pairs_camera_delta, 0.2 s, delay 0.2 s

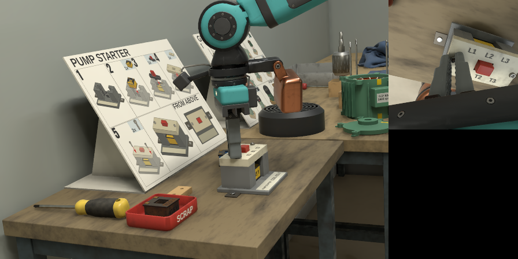R 73 38 1018, 9 97 21, -8 -20 98, 8. Camera 1090, -9 -97 -21

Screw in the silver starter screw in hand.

position x=+0 y=+0 z=+1 rotation rx=+0.0 ry=+0.7 rz=+0.0 grip=+10
